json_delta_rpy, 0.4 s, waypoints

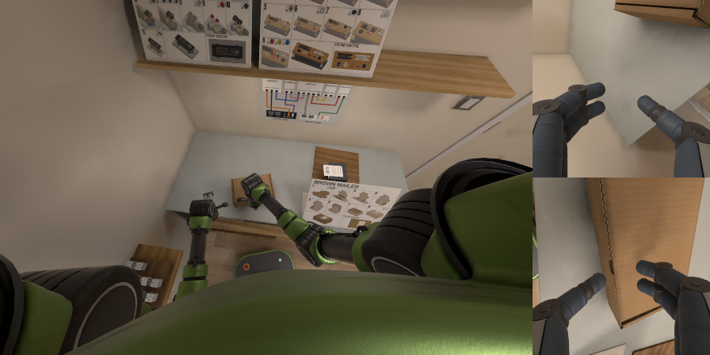R 455 -12 114, 41 -1 -91, 91 -2 41, 33, tips 0 -26 145, 12 25 146, -12 25 146. L 463 206 171, 74 10 -67, -66 -9 -74, 36, tips 0 27 145, 12 -26 146, -12 -25 146. Base. Camera 95 -11 1030, 46 -9 -88, -18 -98 0

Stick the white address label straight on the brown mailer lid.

{"right": {"position": {"x": 6.9, "y": -23.5, "z": 10.2}, "rotation": {"roll": -0.4, "pitch": -2.4, "yaw": -7.0}, "grip": 0.22, "thumb": {"thumb_x": 0.0, "thumb_y": 4.0, "thumb_z": 0.0}, "index": {"index_x": 0.0, "index_y": -4.0, "index_z": 0.0}, "middle": {"middle_x": 0.0, "middle_y": -3.9, "middle_z": 0.0}}, "left": {"position": {"x": 0.1, "y": 0.0, "z": -0.2}, "thumb": {"thumb_x": 0.0, "thumb_y": 0.4, "thumb_z": -0.3}, "index": {"index_x": 0.0, "index_y": 0.4, "index_z": -0.1}, "middle": {"middle_x": 0.0, "middle_y": -0.1, "middle_z": -0.1}}}
